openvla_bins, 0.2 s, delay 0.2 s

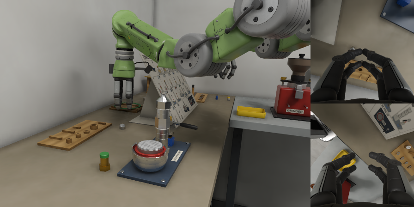R 315 -131 1136, -4 97 22, -47 -21 85, 31, tips 18 -23 146, 18 24 147, -18 24 147, -18 -24 147. L -104 5 808, -4 97 23, 0 23 -97, 0, tips 19 6 146, 18 -7 146, -18 -8 147, -18 7 147. Base. Camera 287, 3 -97 -22

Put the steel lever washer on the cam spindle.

128 128 128 128 128 128 63 128 128 128 128 128 128 128 128 128 128 128 128 152 126 116 130 98 121 0 128 128 128 128 128 128 128 128 128 128 128 128 128 128 128
